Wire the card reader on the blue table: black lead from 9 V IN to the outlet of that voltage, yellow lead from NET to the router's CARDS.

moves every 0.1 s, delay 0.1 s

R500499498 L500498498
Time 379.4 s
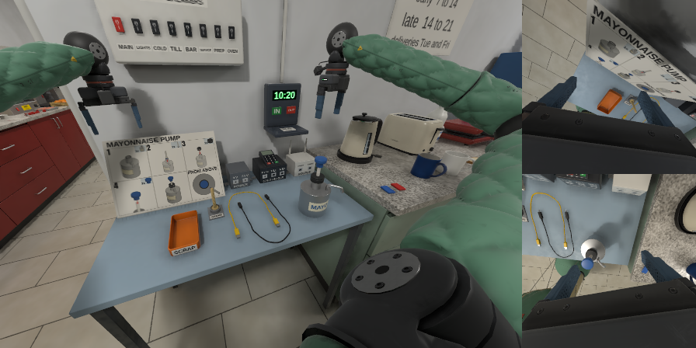C530 R560533417500600500576500565110e652525344 L379541396500600500576500565110e353527279

hold
R499499498
R498501499501501500500e496501506
R496503500502502500500e496497504 L500499498
R495505501502503500500e496496504
R493506502502503500500e495493504
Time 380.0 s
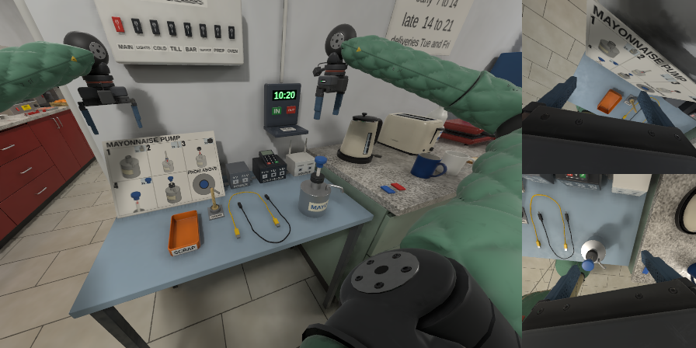C530 R558535418500600502578499563110e651523343 L379541396500600500576500565110e353527279

R491508503502503500500e494490504
R489510503503504499500e494490504
R488512503504505499500e493488504
R487514503504504500500e493487503
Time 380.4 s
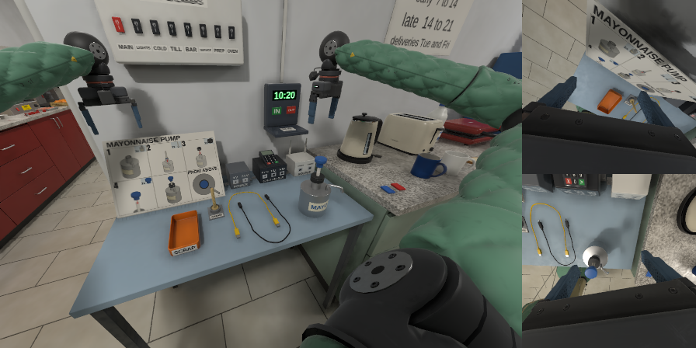C530 R554540420502600505582495558110e650517342 L379541396500600500576500565110e353527279

R485516504504504500500e491484504
R484517504504505500500e490483505
R483519504504505501500e488482506
R482520504505504501500e487481506
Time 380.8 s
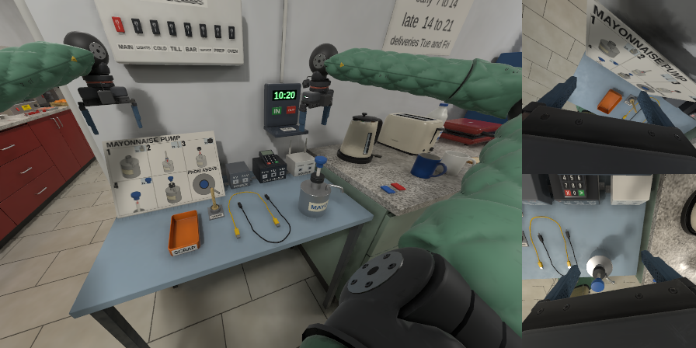C530 R548547422502599510585493552110e647509342 L379542396500600500576500565110e353527279

R480522503505504500500e484479507
R479523502504504500500e483478508
R479526502504504501500e480478510
R478527500504503502500e479478510
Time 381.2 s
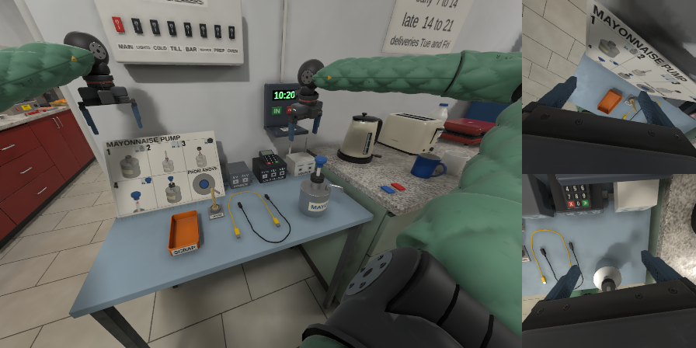C530 R539558424503599516588490546110e641498343 L379541396500600500576500565110e353527279

R478528499504502502500e477479512
R478528497504502502500e475480514
R478528496503502502500e474481515
R478530494502501502500e472482516
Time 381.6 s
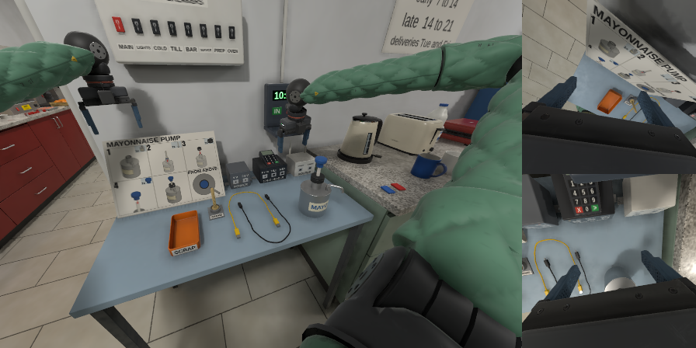C530 R530571424502598521590489542110e632488345 L380542396500600500576500565110e353527279

R478530493502501502500e471484517
R479529492501501503500e471485517
R481528490501500503500e471487517
R482528489501500503500e471490517
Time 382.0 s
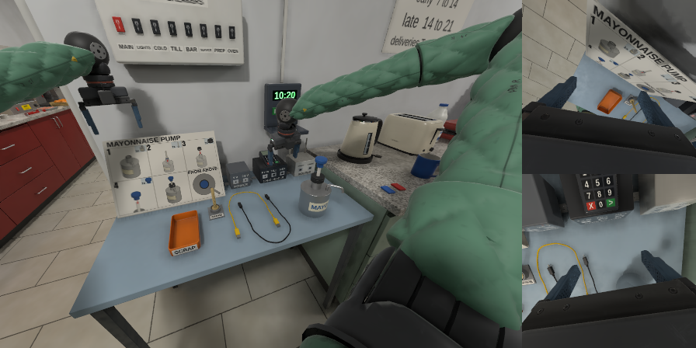C530 R520584422499597523591491541110e621480350 L380542396500600500576500565110e353527279

R483527487500500503500e471492518
R484525487499500503500e472494518
R485523487499499502500e473495517
R487522487499499502500e475498517
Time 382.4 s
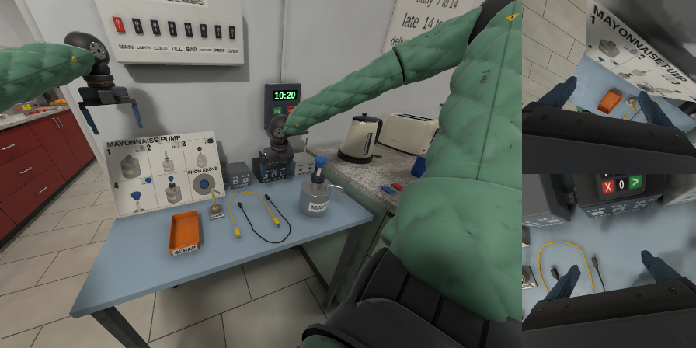C530 R512598416496597522591495541110e610475354 L380541396500600500576500565110e353527279

R489518488499500503500e477499516
R491516488498500503500e480500515
R492514489e481501514
R493511491499500501500e483503513
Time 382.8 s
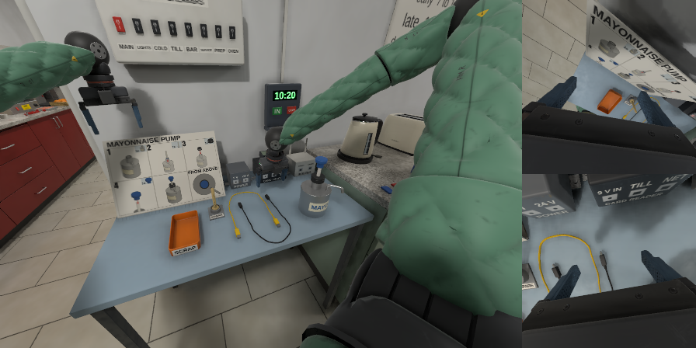C530 R509606412493598520591498541110e602473358 L380542396500600500576500565110e353527279

R495508493499500501500e487503511
R497505494e490504510
Re493504509
hold
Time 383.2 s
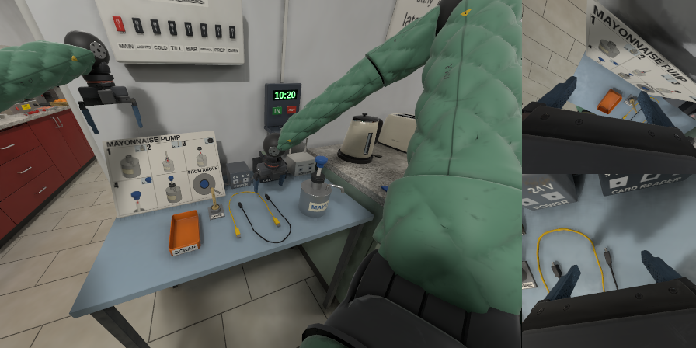C530 R507609410492598519591500541110e600472359 L380541396500600500576500565110e353527279

R500498499
hold
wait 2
R500498498
R500497497
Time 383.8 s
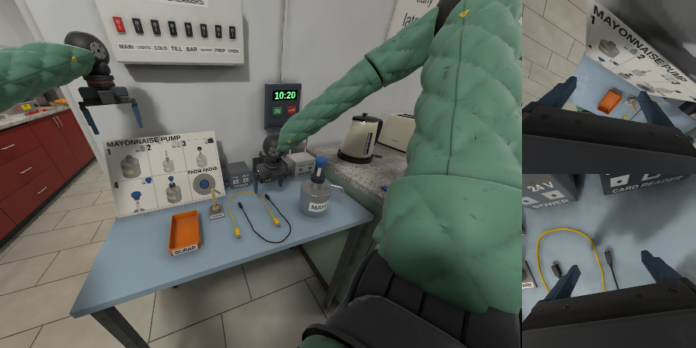C530 R507609410492598519591500541110e599473359 L380542396500600500576500565110e353527279

R500496497
hold
hold
hold
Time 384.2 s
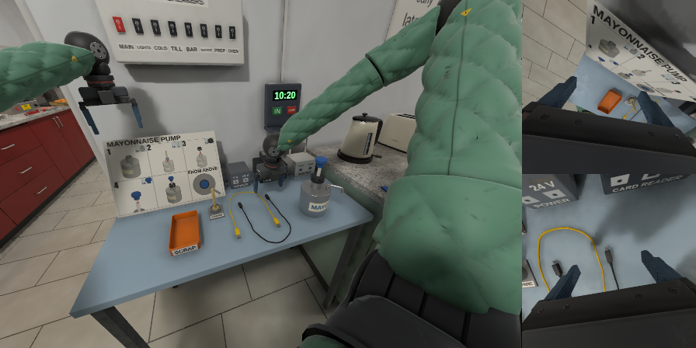C530 R507609409492598519591500541110e600472359 L380542396500600500576500565110e353527279

R500498499500500500460
R500498499500500500460
R500498499500500500460
R500498498500500500460
R500498498500500500460
R500499499500500500460
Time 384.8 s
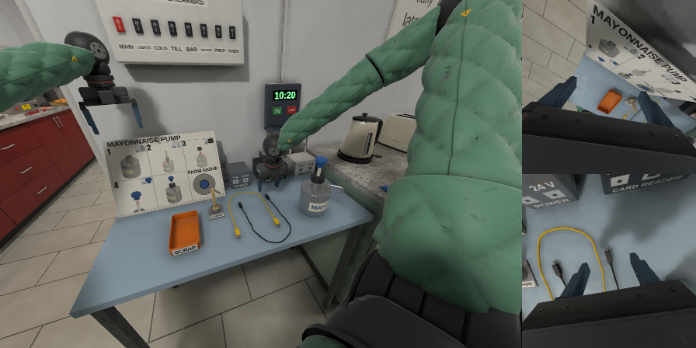C530 R507609409492598518591500541056e600473359 L380541396500600500576500565110e353527279

R500499499501500500467
hold
hold
hold
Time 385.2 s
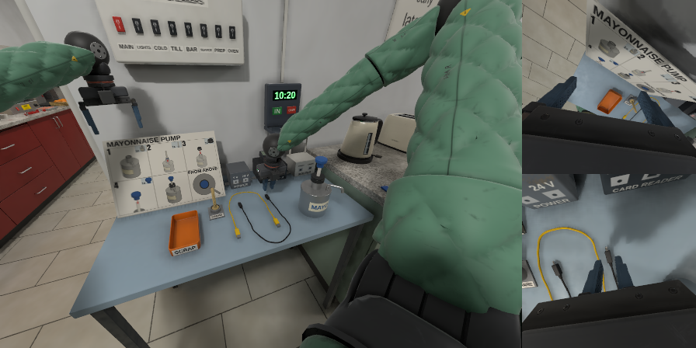C530 R507609409492598519591500541023e600472359 L380541396500600500576500565110e353527279

hold
hold
R500506498500498500500
R499515498500497500500
R499521498e488513519
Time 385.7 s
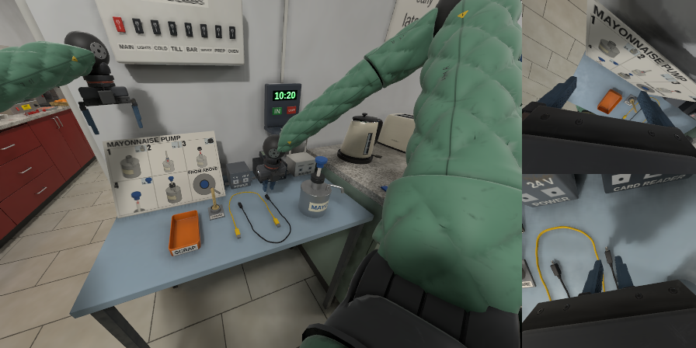C530 R506614409491598519590500544023e599474361 L380541396500600500576500565110e353527279

R500521498500498500500e487512518
R500517498e488511516
R500511498e491510514
R500505498e493508511
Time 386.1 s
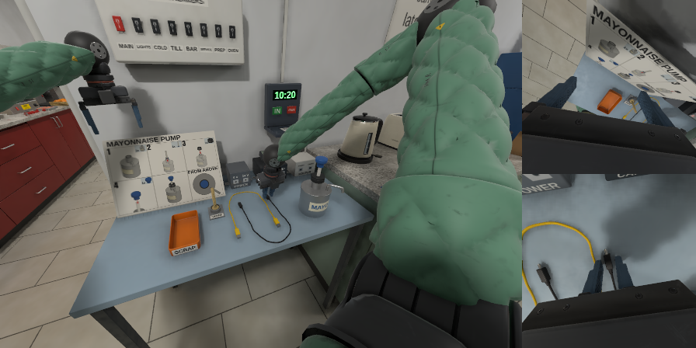C531 R506620409491598518589500545023e595477365 L380541396500600500576500565110e353527279

Re495506508
hold
R500498499500500501477
hold
hold
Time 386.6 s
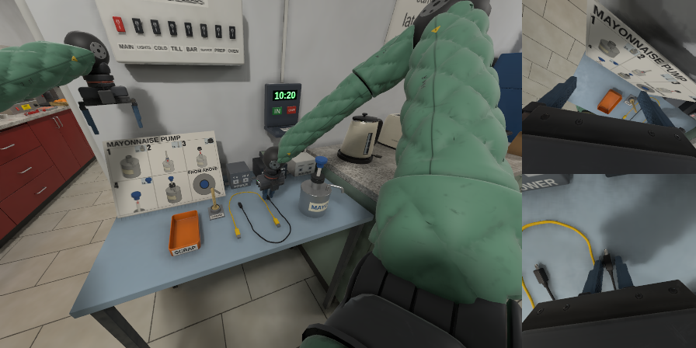C530 R506621409490598518589501545012e596477365 L380541396500600500576500565110e353527279

hold
R500498498
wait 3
R500490500
R501481503500501499500
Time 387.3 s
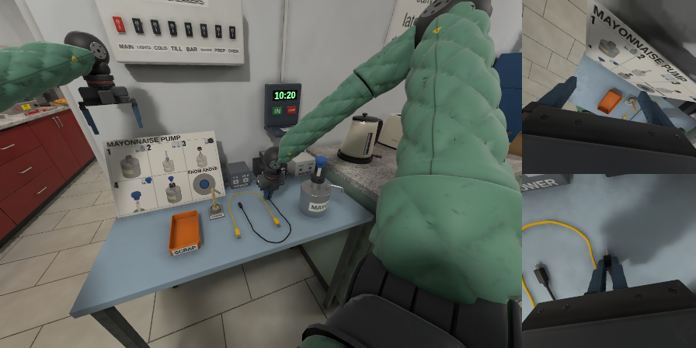C531 R506620409490598518589501545012e597477364 L380542396500600500576500565110e353527279

R502476513500503500500
R503477524500504500500e501503501
R504484534500505500500
R504492538501506500500
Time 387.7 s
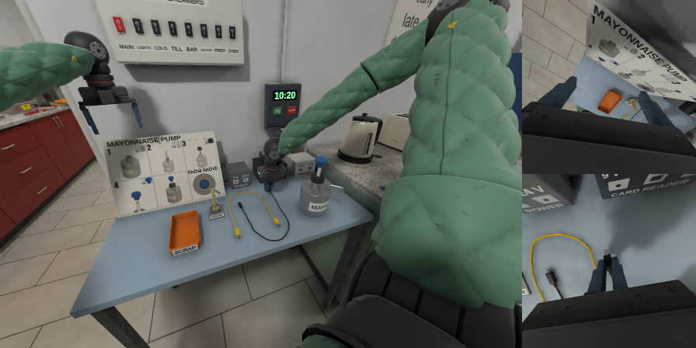C530 R507612417491598519591501541012e599476363 L380541396500600500576500565110e353527279

R502498534501505500500
R501500526501503500500
R499500517501502500500
R497500511
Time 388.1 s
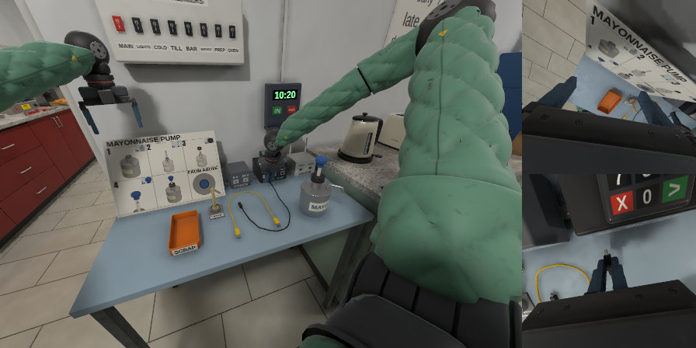C531 R508612431492598519594501535012e598480366 L380541396500600500576500565110e353527279

R497500505
hold
hold
hold
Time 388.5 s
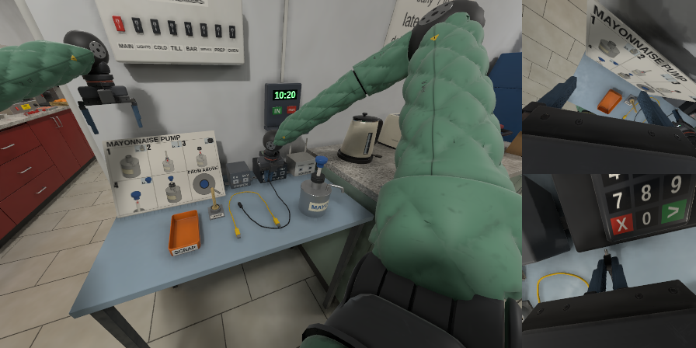C531 R507612433492598520594500535012e597481367 L380541396500600500576500565110e353527279

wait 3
R499497502
R498497505
R497498506
R497498504
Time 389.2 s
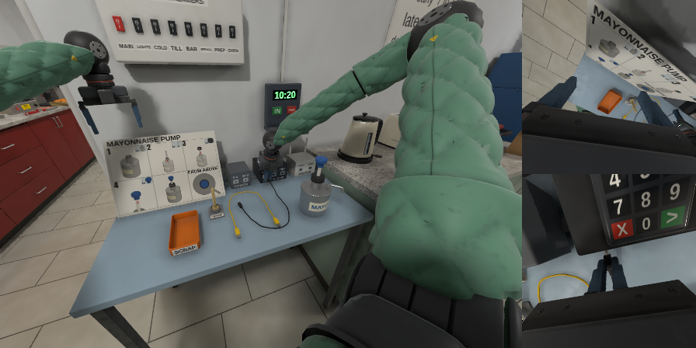C531 R506612434492598520594500535012e597482368 L380541396500600500576500565110e353527279

R499497503
hold
hold
hold
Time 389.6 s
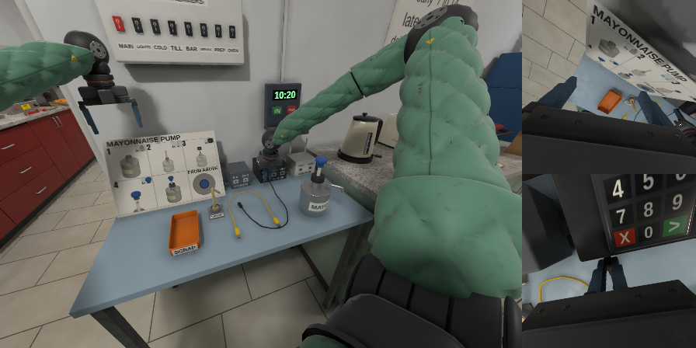C530 R506612435492598519594501535012e596482369 L380541396500600500576500565110e353527279

R499497502
R498497504
R498497506
R497498506
R498498505
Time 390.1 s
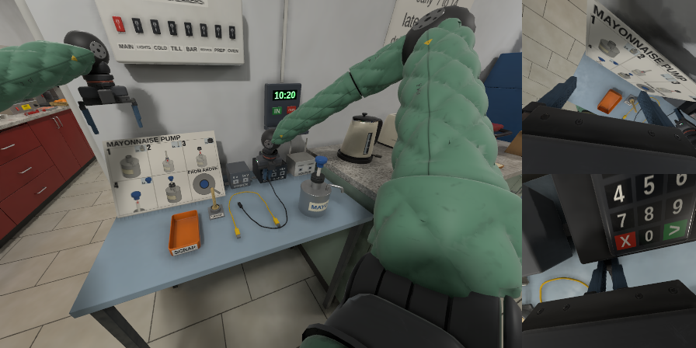C530 R505612437493598519594501535012e596483370 L380541396500600500576500565110e353527279

hold
hold
R500497501
R500497499e493500504
R500497498501500500500
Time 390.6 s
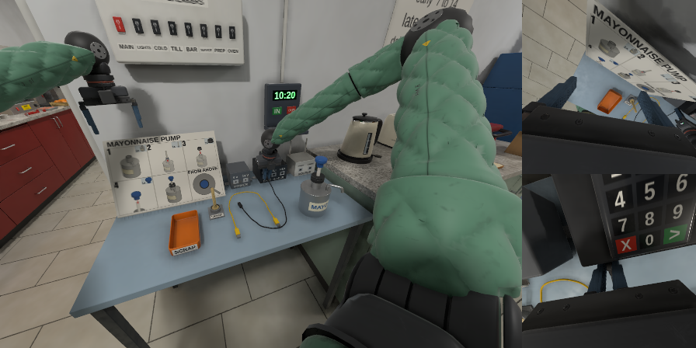C530 R505612437492598519594501535012e595482370 L380541397500600500576500565110e353527279

hold
hold
R500497498500500500523
hold
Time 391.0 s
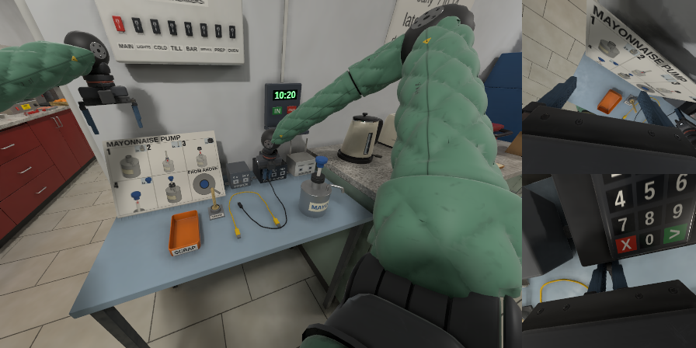C531 R505612436493598519594500535012e595482369 L380541396500600500576500565110e353527279

hold
hold
hold
hold
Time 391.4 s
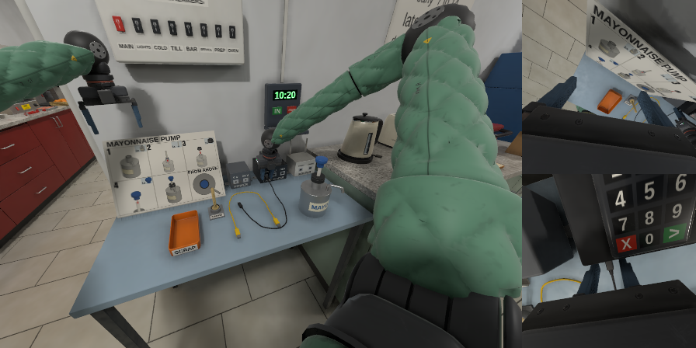C531 R505612436493598519594500535035e595482369 L380541396500600500576500565110e353527279

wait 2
R501489496
R500480491501499500500
R494475481501498500500
R486476471501497499500
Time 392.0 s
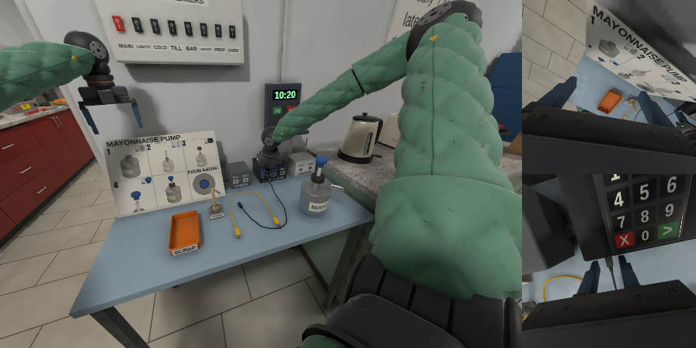C531 R505607434492598520593500536035e598479365 L380541396500600500576500565110e353527278

R478483463500497499500e482485497
R473492459499497499500e485496505
R471498459499496500500e491508512
R471501460500496501500e485504512
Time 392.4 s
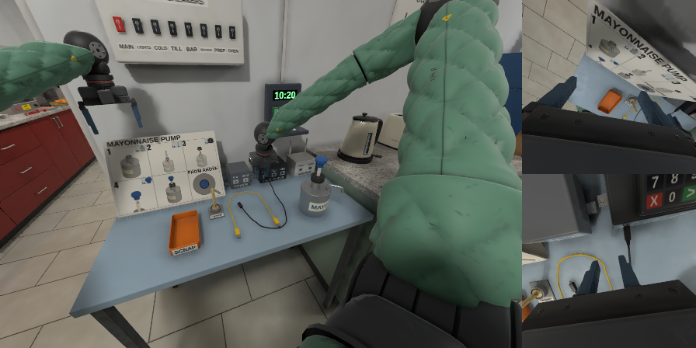C530 R494602417492598519591499541035e594475364 L380541396500600500576500565110e354527279

R471503460500496501500e482506514
R471503459500496500500e484512518
R474506463499496500500e484515520
R477508468499497501500e486520522
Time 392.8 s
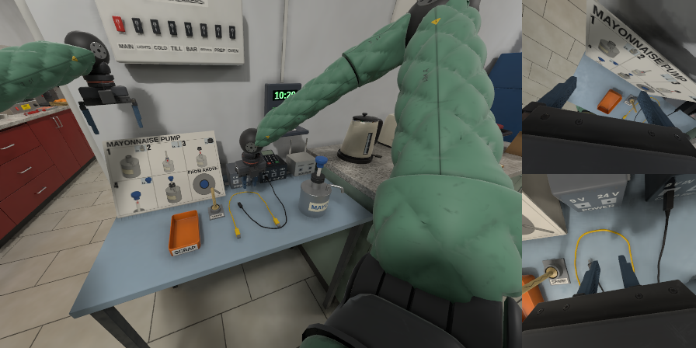C530 R483604402491598519589499545035e588477369 L380541396500600500576500565110e353527279

R485511480500498501500e489519519
R494512490
R498507496
hold
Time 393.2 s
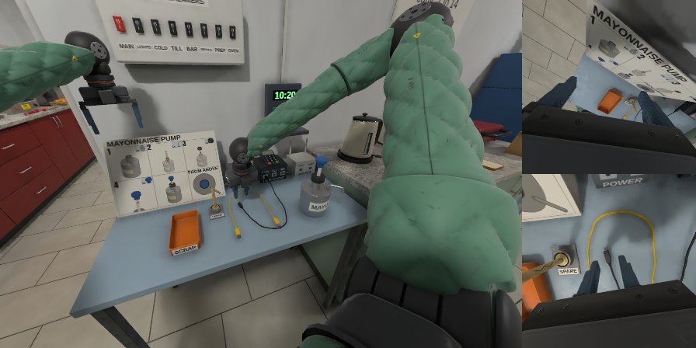C531 R478609395490598519588500547035e586481373 L380541396500600500576500565110e354527279

R500498498
hold
hold
hold
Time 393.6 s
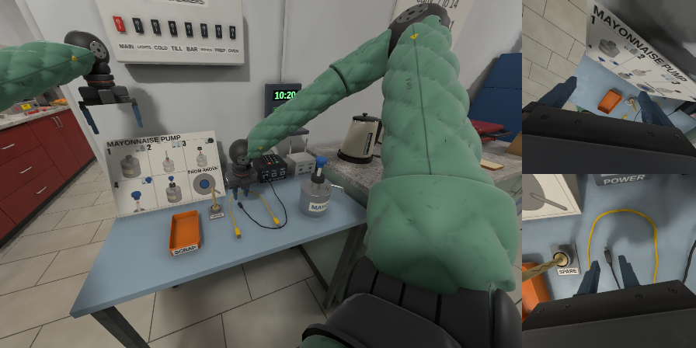C530 R478609395490598518588500547035e586481373 L380541396500600500576500565110e354527279

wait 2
R499506498500498500500
R498514498500496500500
R498519498500496500500
R499520499
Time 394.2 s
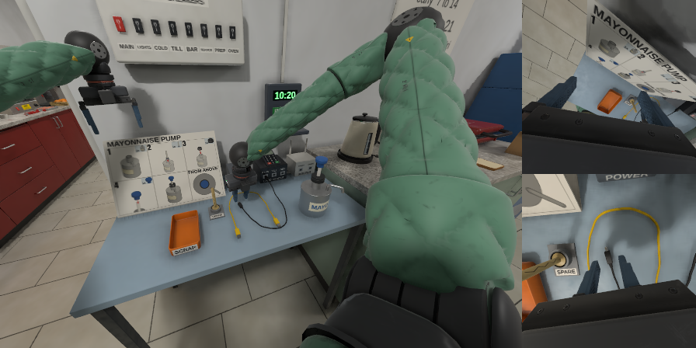C530 R477614395489598518586500551035e583483376 L380541396500600500576500565110e354527279

R500516499500499500500
R500511498
R500505498
hold
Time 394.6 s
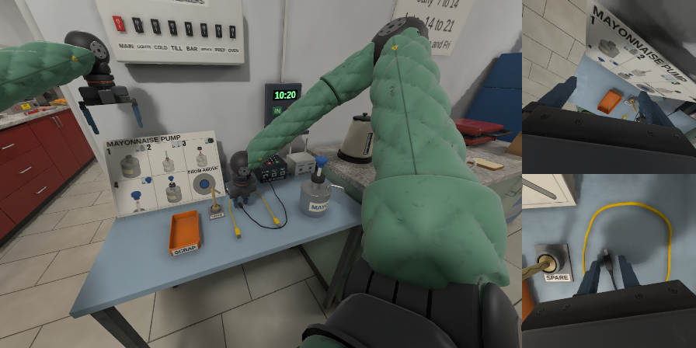C531 R477621394489598517585500552035e580485378 L380541396500600500576500565110e354527279

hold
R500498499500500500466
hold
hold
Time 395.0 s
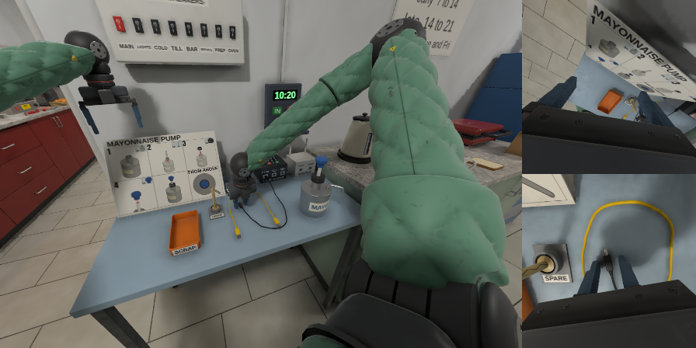C530 R477621394489598517585500552012e580485378 L380541396500600500576500565110e354527279

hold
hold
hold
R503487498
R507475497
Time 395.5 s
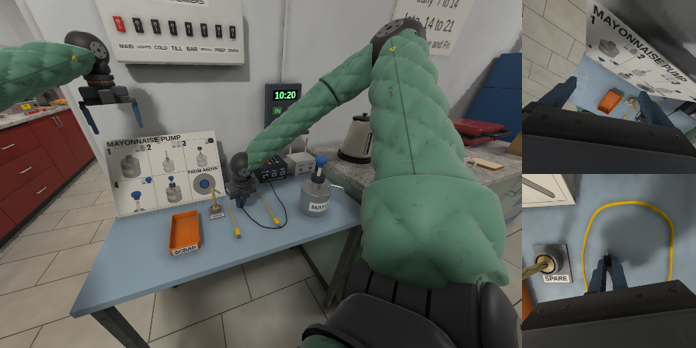C531 R478619394489598517585500552012e582485377 L380541396500600500576500565110e354527279

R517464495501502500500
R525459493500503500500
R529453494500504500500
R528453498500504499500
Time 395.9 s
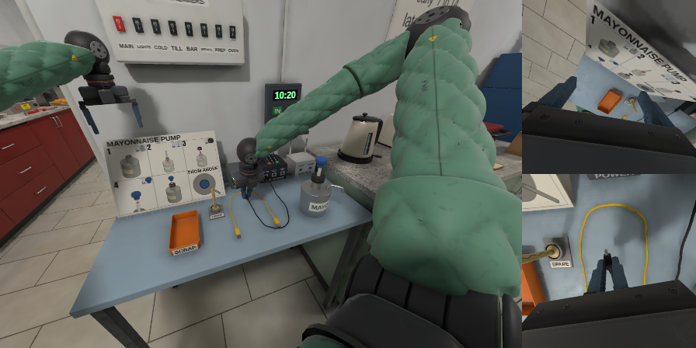C530 R487603393489598518587501549012e600482367 L380541396500600500576500565110e353527279

R520455511500504499500e526496481
R510459524500504499500
R494474536500505499500
R481491542500505499500
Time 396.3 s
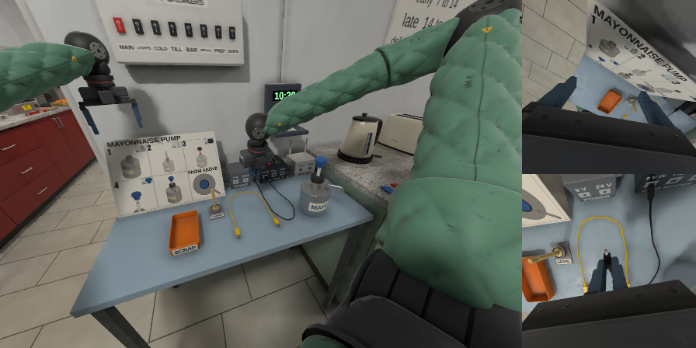C530 R491587402491598519590500543012e607480361 L380541397500600500576500565110e353527280

R473510539500504500500
R472526529501503501500
R474537517501503501500
R476542508501503500500e448507528
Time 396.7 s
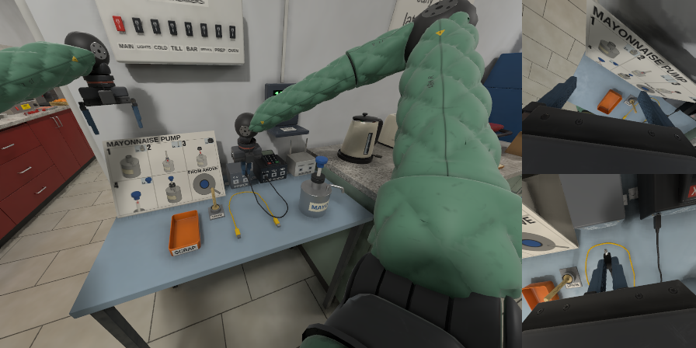C531 R479597415492598518592500538012e590481371 L380542396500600500576500565110e354527279

R481538504501503500500e454508524
R485530503e471519523
R489520505500501501500e488528523
R494511507e493524517
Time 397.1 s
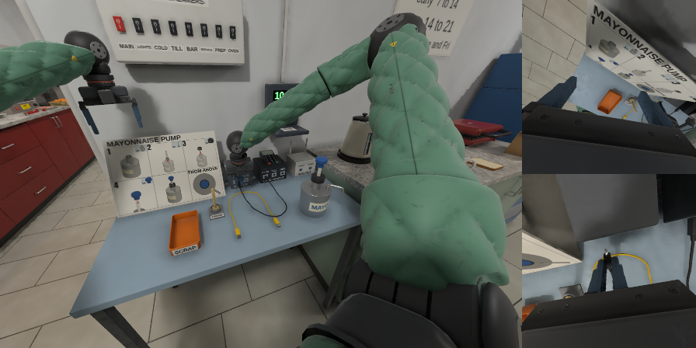C530 R473611418493598519594500535012e579486379 L380541396500600500576500565110e354527279

R497504505
hold
hold
hold
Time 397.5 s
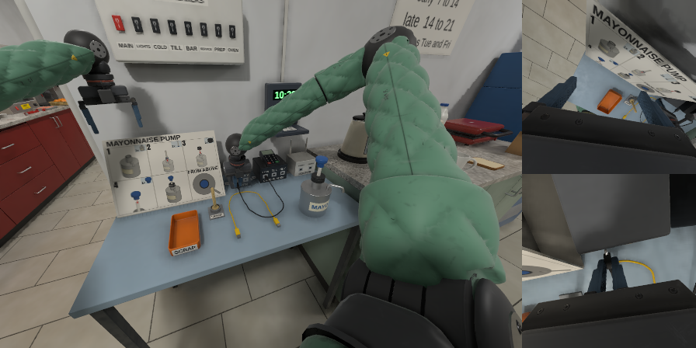C531 R472612420493598519594500535012e578488380 L380541396500600500576500565110e353527279

hold
hold
hold
hold
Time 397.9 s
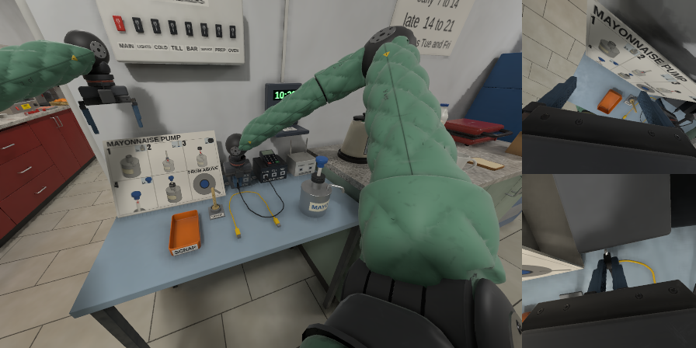C531 R472613420493598519594500535012e578488380 L380541396500600500576500565110e354527279

hold
R500498499497500499500
R500498500494500498500
R500498501491500497500
R499498501490500496500
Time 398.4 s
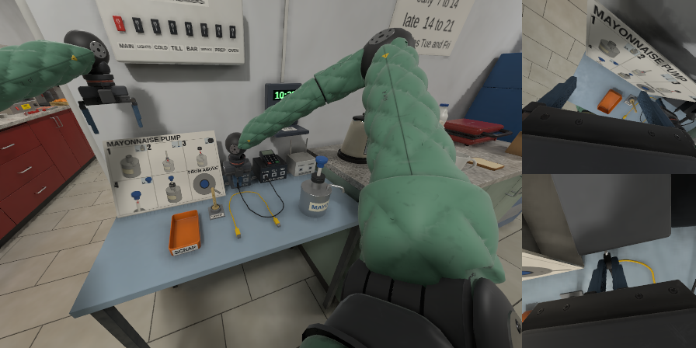C530 R472612420495599513594500535012e578490382 L380541396500600500576500565110e354527279

R499498501492500497500
R499498501495500498500
R499497502
R498498503
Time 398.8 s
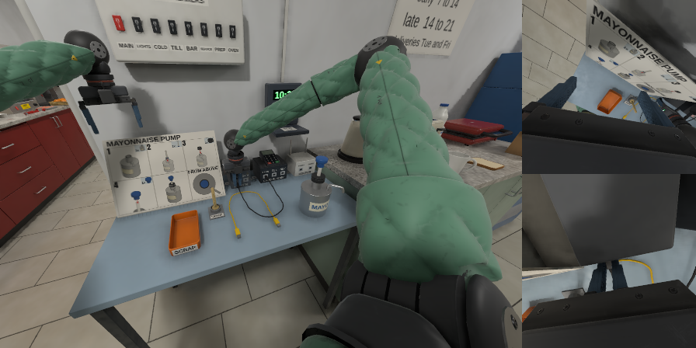C531 R471612421499600502594500535012e576493383 L380541396500600500576500565110e354527279

R499499503
hold
hold
R499498503
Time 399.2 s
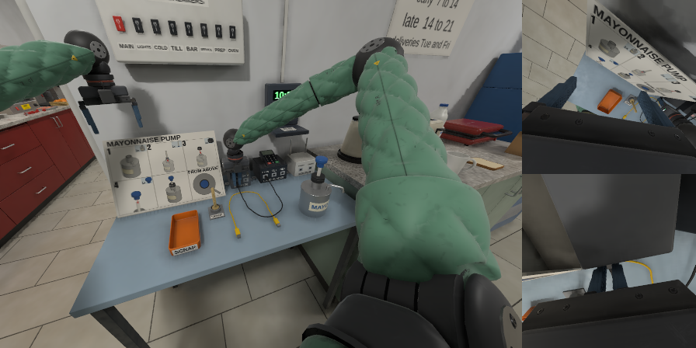C530 R471612422499600502594500535012e575493384 L380541396500600500576500565110e354527279

R498498505
R497498506
R497498507
R497498507
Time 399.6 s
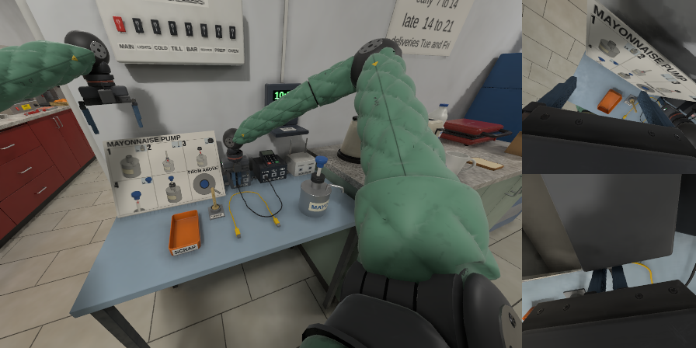C530 R470612424500600501594500535012e574494385 L380541396500600500576500565110e354527280

hold
hold
R499498501
R500498498
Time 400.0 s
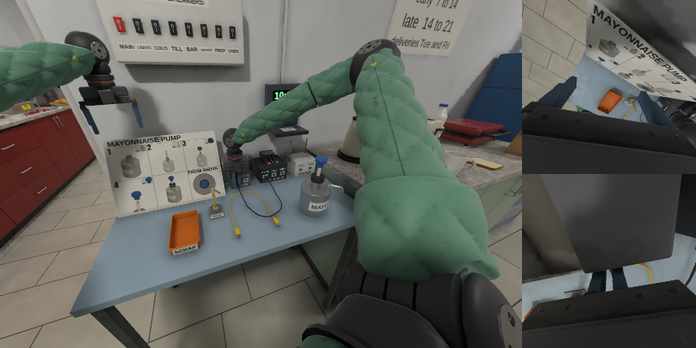C530 R470612423500600501594500535012e574494385 L380541397500600500576500565110e354527280

hold
R500497498
hold
R500497498
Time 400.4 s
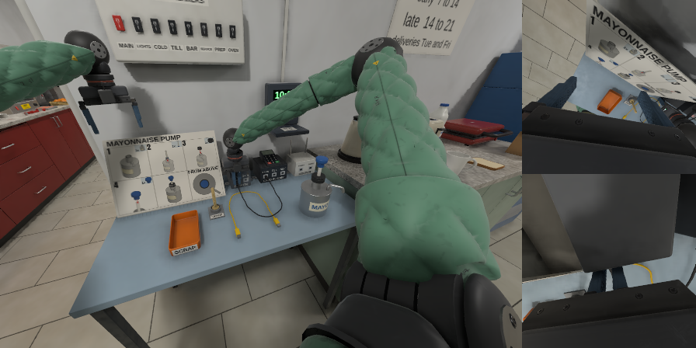C531 R470612423499600502594500535012e575493384 L380541396500600500576500565110e354527279

hold
R499497500499500500500
R498497502498500499500
R498497504
